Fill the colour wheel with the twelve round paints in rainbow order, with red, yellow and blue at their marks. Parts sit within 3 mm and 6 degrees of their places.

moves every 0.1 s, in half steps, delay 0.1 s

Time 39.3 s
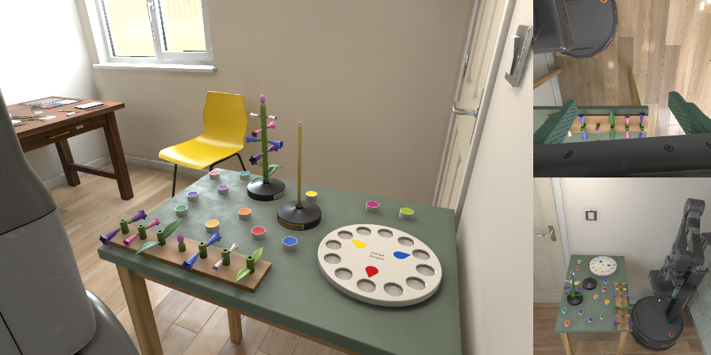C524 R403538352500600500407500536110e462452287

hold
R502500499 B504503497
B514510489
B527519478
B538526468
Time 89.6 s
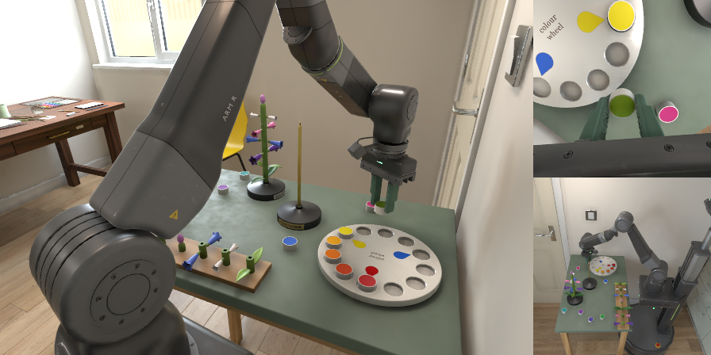C524 R559599414500600500451500587031e502478377

R452518472
R468518481
R485510490
R494502497
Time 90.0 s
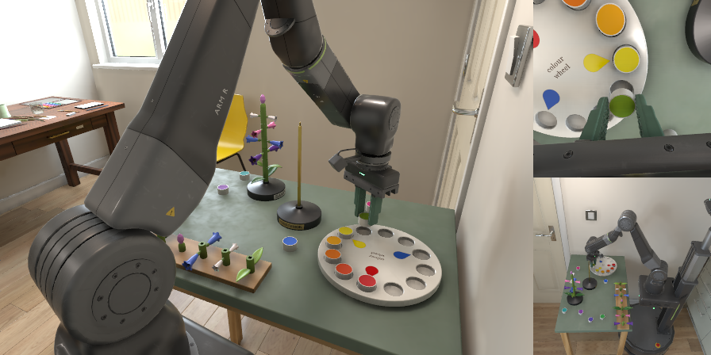C524 R552603409500600500452500587031e499476375

hold
hold
R499510498
R497522499
R497524499
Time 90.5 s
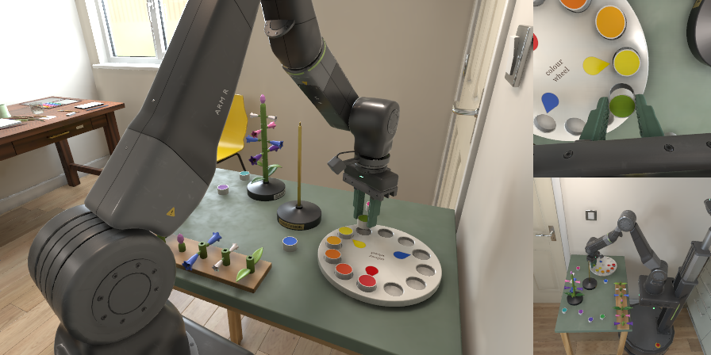C524 R552605409500600500451500587031e500477377

R497518499
R499514498
R499510498500500500513
hold
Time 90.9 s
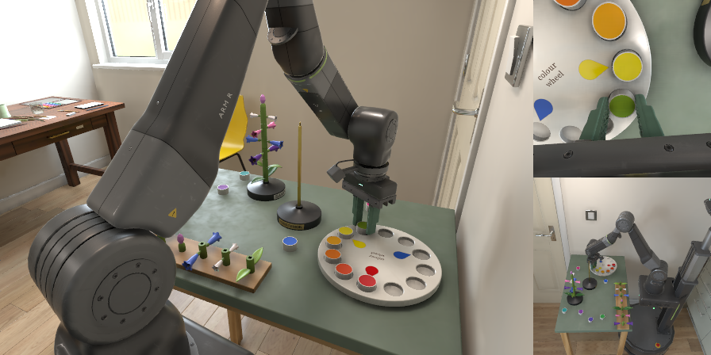C524 R552609409500600500451500587031e501479378

hold
hold
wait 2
R497478499
R489456497500500500506
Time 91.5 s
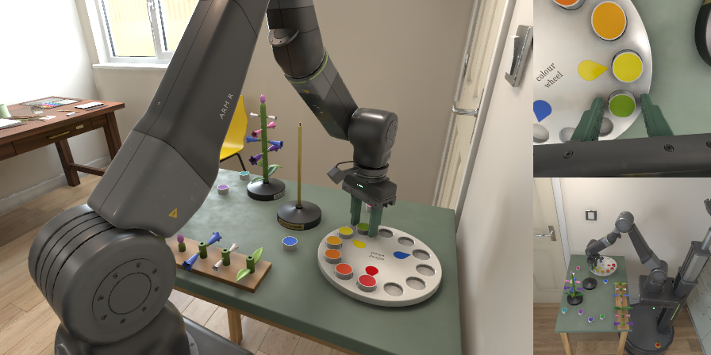C524 R552608409500600500451500587044e501478378

R462440490
R430440482
R406452485
R392468493
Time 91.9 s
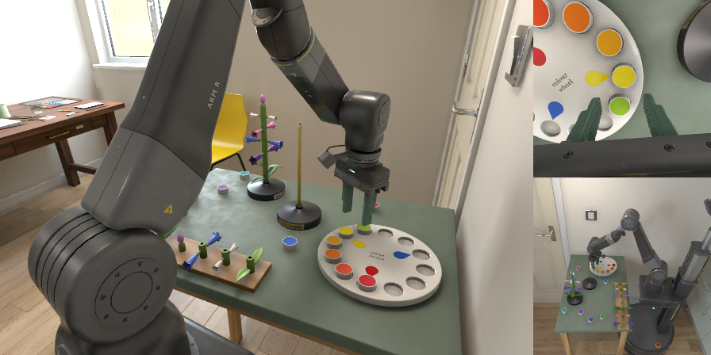C524 R542597407500600500451500587050e489468370

R387484504
R387494512
R387498521
R389498527
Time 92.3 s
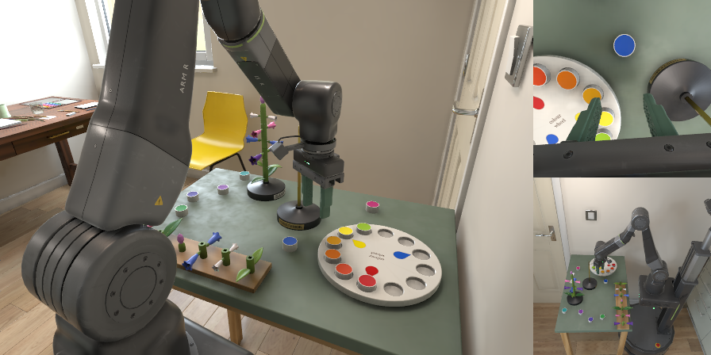C524 R518594408500600500451500587050e475463367

R391498535
R393500538
R396500543
R396500548
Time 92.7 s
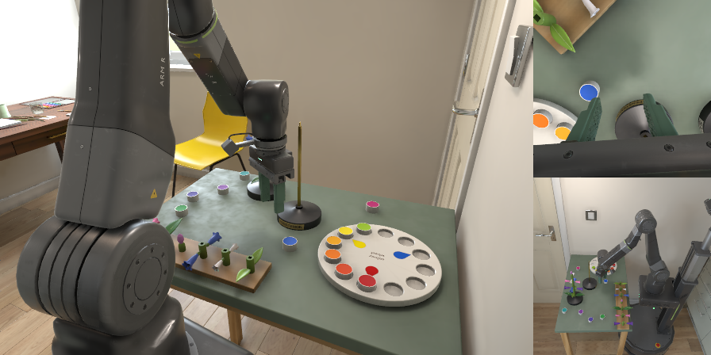C524 R495594415500600499452501587050e464461369

R397498550
R398498551
R398500551
R399502553
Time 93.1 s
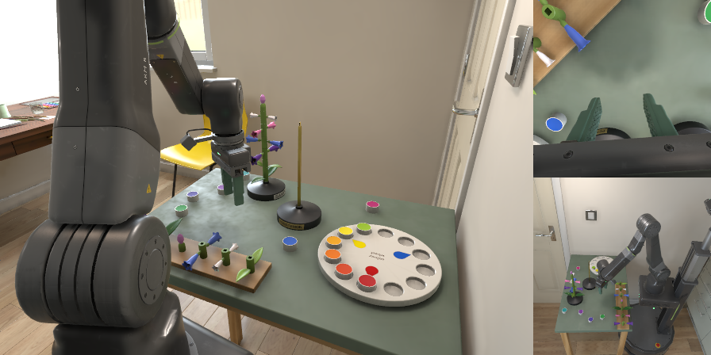C524 R473594425500600499451501587050e454462372

R399506553
R401514552
R407528546
R419538539
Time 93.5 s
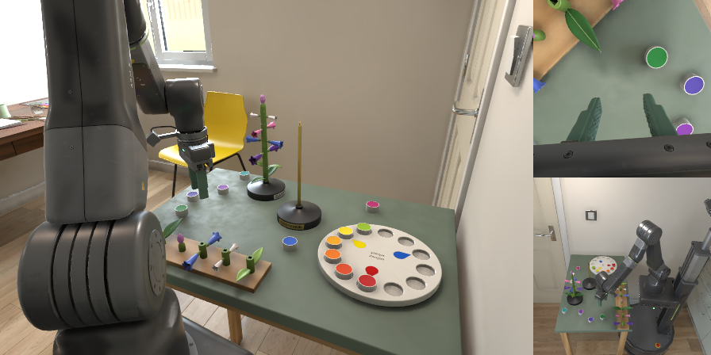C524 R452596436501600499451501587050e443466379

R445540525
R470536512
R490522503
hold
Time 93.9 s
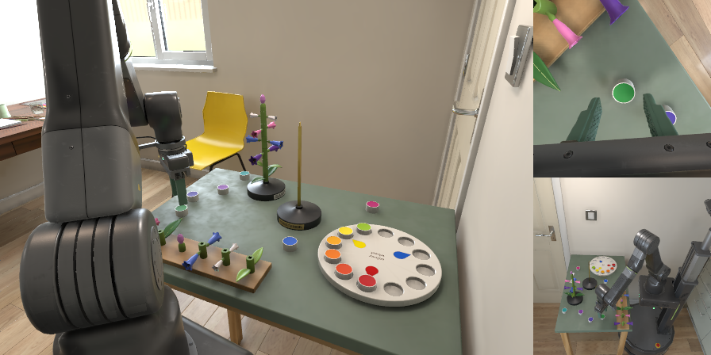C524 R441604441500600499451501587050e438471386

hold
hold
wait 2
R503498498
hold
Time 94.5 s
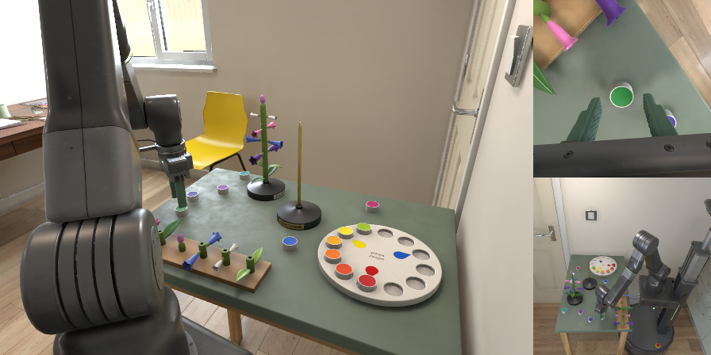C524 R441605441500600500451500587050e438471386

hold
hold
R501514497
R501530497
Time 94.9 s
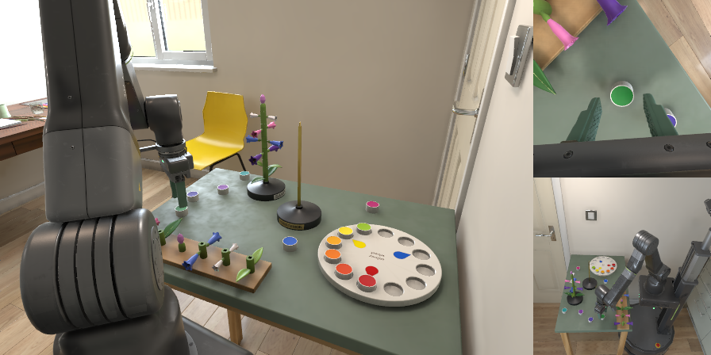C524 R441606441500600500451500587050e438472387

R501532497
R502524499
R501512497
hold
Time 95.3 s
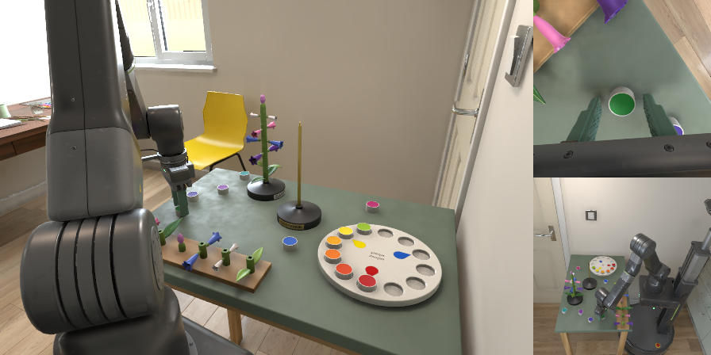C524 R442611441500600499451500587050e437475390

hold
R501498497500500500478
hold
hold
hold
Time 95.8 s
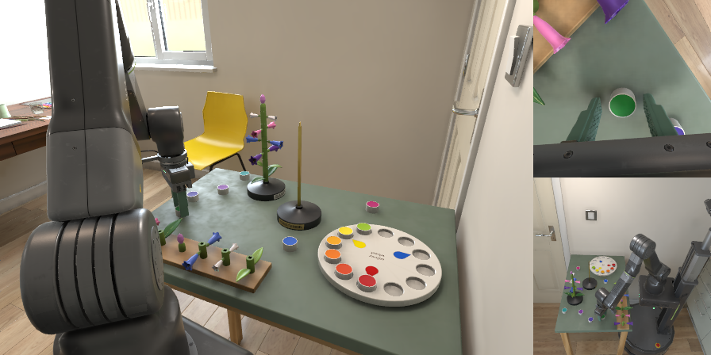C524 R441611441500600499451500587036e437475390

hold
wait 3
R503478498
R510458494
R534444478
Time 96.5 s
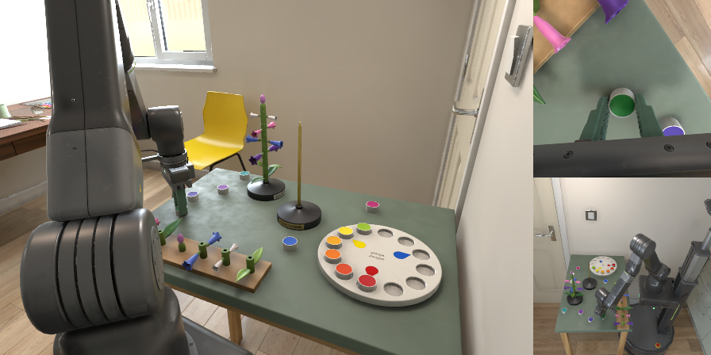C524 R442608441500600500451500587031e439472387

R561446461
R582458451
R591474446
R595488445
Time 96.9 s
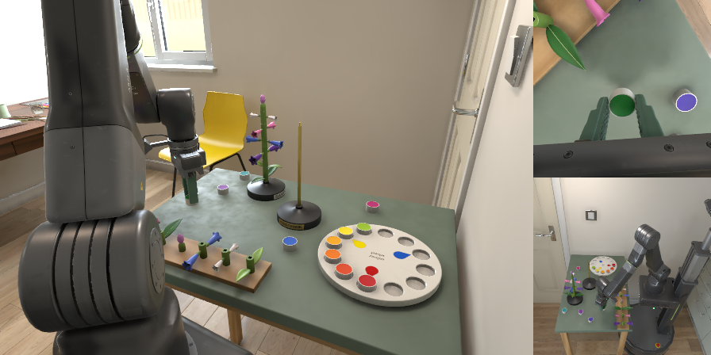C524 R456599433500600500451500587031e448465377

R598496446
R601500447
R600498450
R601498451
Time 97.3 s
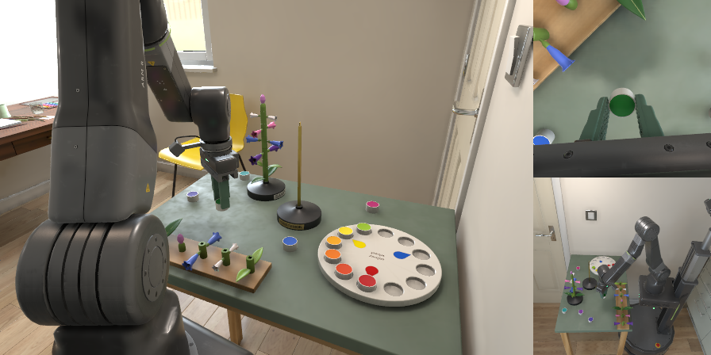C524 R477598422499600500451500587031e458463373

R603500455
R604500457
R605500458
R605498463
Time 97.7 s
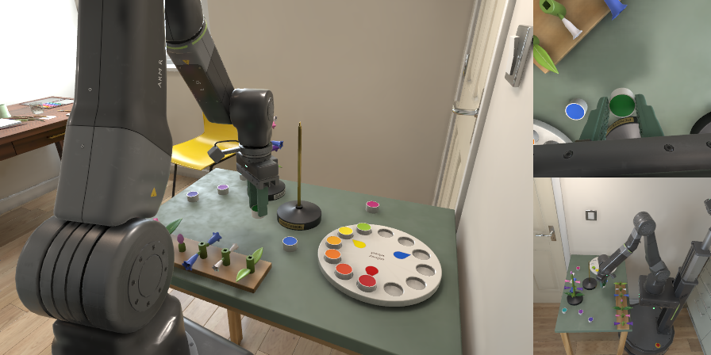C524 R498598413499600500451500587031e470463370

R607500466
R607500469501500497500
R609500472
R610498479
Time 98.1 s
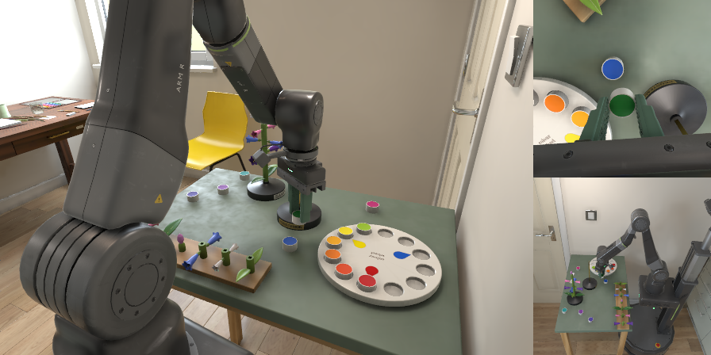C524 R521598406499600500452500587031e482465369

R611500485
R610500490
R608500496
R603506503
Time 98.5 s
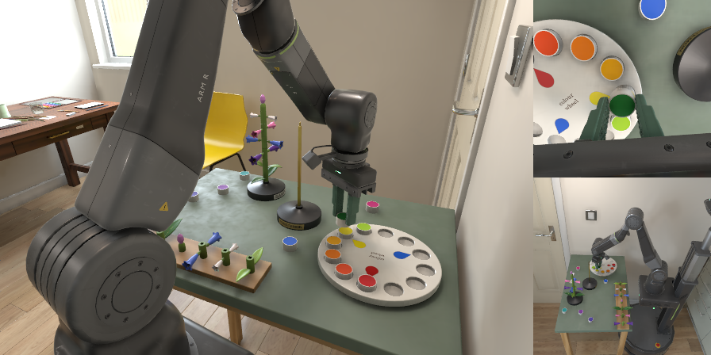C524 R545598404500600500451500587031e495471371

R593512509
R566520511
R540522509
R516514504
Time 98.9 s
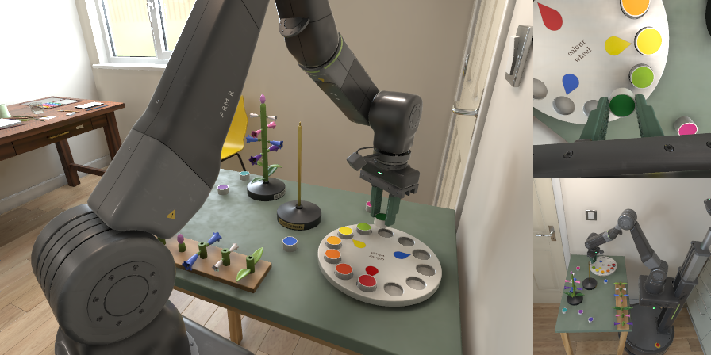C524 R562602406499600500452500587031e505478374

hold
hold
hold
hold
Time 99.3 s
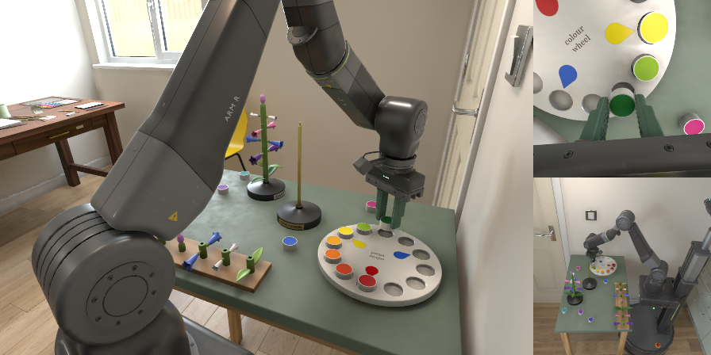C524 R564603406500600500452500587031e506479374

hold
hold
R496498500
hold
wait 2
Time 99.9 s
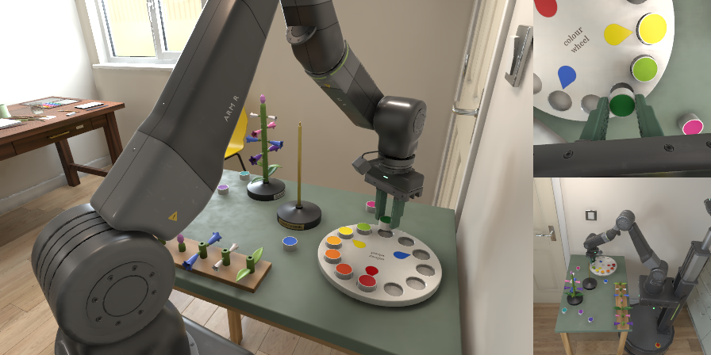C524 R563603407500600500452500587031e505479374

R499510498
R500520500
R498524501
R497518499
R497514499
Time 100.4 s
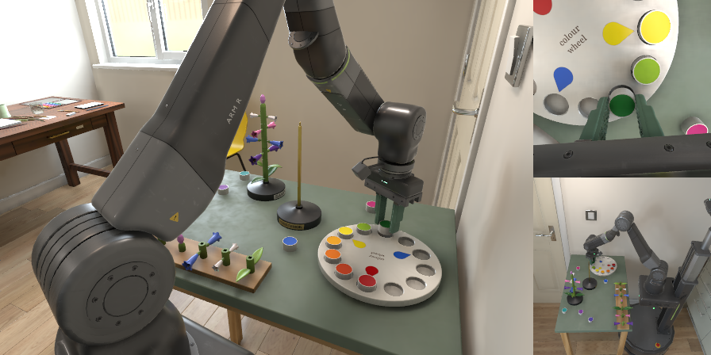C524 R563607407500600500452500587031e507481376

R499510498500500500513
hold
hold
hold
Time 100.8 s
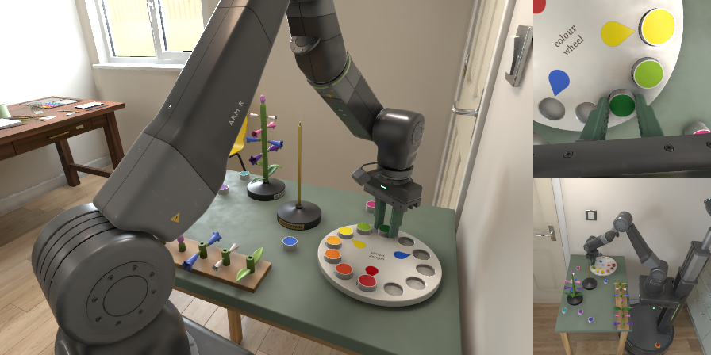C524 R563609407500600500451500587031e508482377

R497498499
hold
hold
hold
R497478499
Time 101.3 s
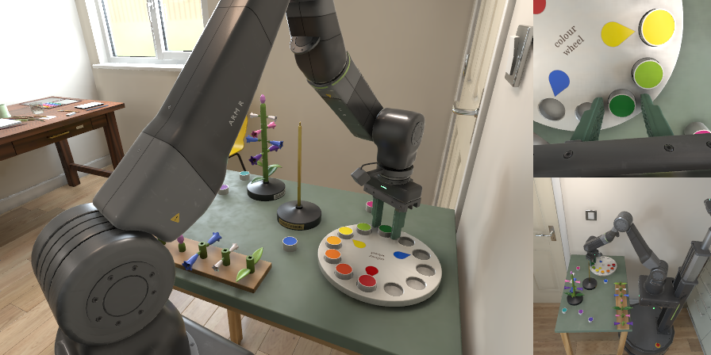C524 R563609407500600500452500587044e508482377

R497452502500500500506
R493424511
R487410521
R478404538500498500500
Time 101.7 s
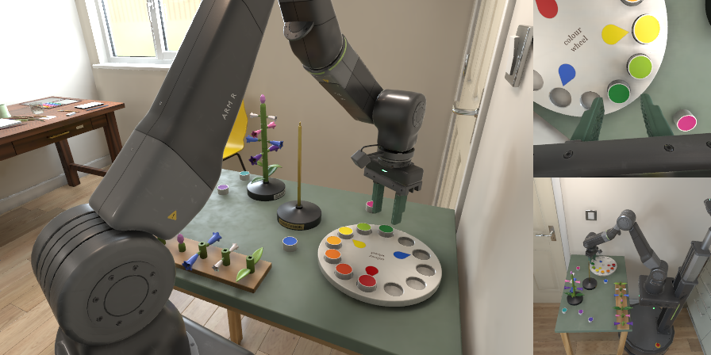C524 R562595409500600500452500587049e502475373

R470408552500496500500
R463416565500492500500
R460426571500488500500
R456436580500484500500
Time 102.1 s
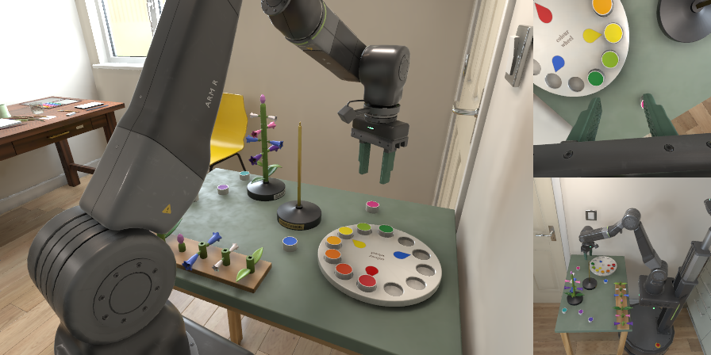C524 R555577422500600500447500585050e492471372

R455444586500484500500
R452454590501484502500
R450462591501482502500
R450470593500482500500
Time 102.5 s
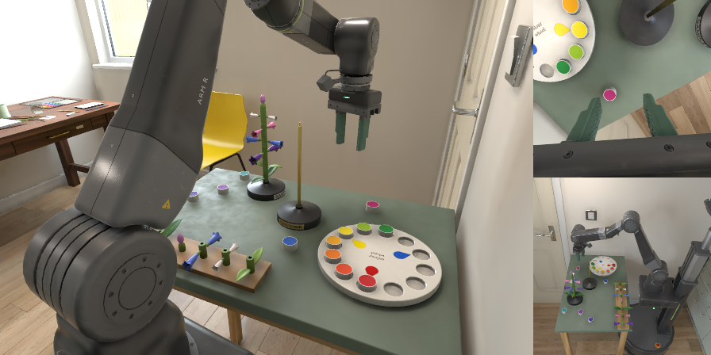C524 R545567441500600500437500577050e487472378

R448478594500482500500
R446486595500482500500
R444490596503482501500
R443494595503482501500
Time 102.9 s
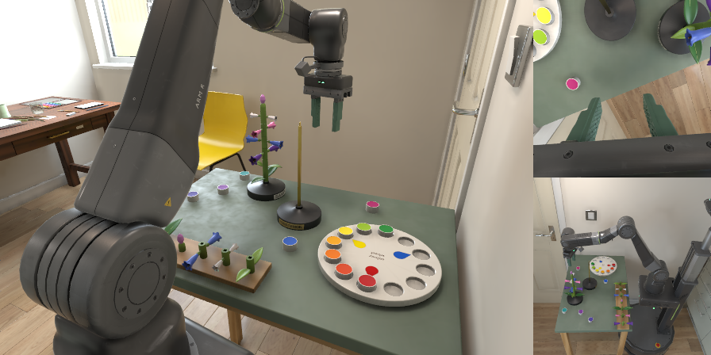C524 R533563462500600500427500568050e482477389

R442498593500482500500
R441504594500482500500
R440508592500480500500
R438512589503482501500
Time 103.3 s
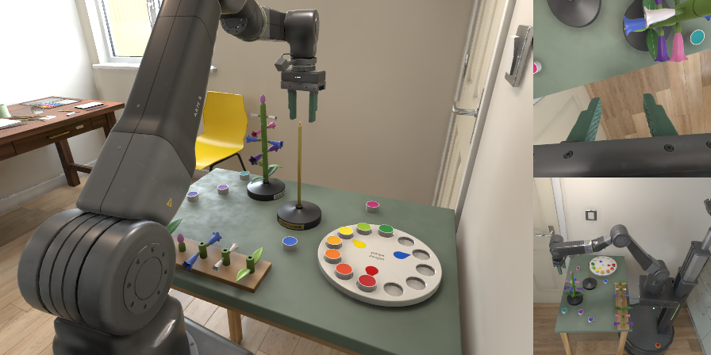C524 R519564484500600499417501556050e478487402

R436518585503482501500
R431524581500482500500
R428530576500482500500
R421536564503482501500
